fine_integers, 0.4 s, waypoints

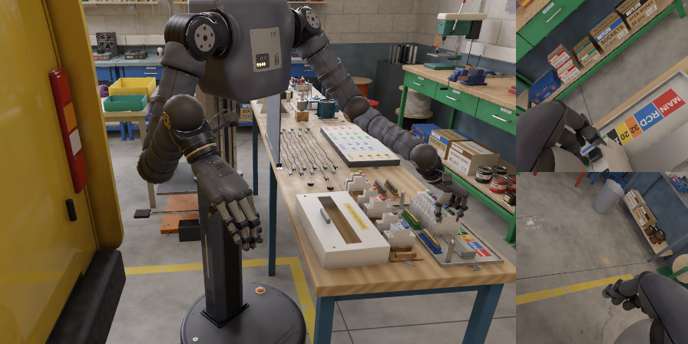R 428 -436 283, 0 0 -100, 100 0 0, 96, tips 15 -12 123, 21 106 124, 4 106 125, -13 107 122, -28 104 102. L 619 272 68, 2 0 -100, -67 -74 -1, 27, tips 15 -16 124, 15 -72 125, 6 -45 63, -10 -43 56, -22 -42 51. Base. Camera 870 -843 664, -62 67 -41, 73 68 0
42797,-43559,28296,-22213,-22214,5,9600,1494,-1207,12305,2111,10567,12423,395,10634,12532,-1254,10670,12162,-2815,10436,10222,61937,27190,6779,-29273,11258,-297,2748,1465,-1600,12434,1486,-7230,12518,650,-4466,6253,-1007,-4318,5567,-2189,-4168,5114,0,0,0

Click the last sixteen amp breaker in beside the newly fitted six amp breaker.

42788,-43576,28305,-22213,-22214,1,9600,1492,-1200,12307,2113,10562,12425,393,10631,12533,-1256,10666,12164,-2816,10434,10224,59516,27748,9893,-29268,11266,-256,4774,1456,-178,12430,1483,-9017,12514,650,-4317,6910,-1007,-4118,5967,-2092,-3919,5471,2,1,0
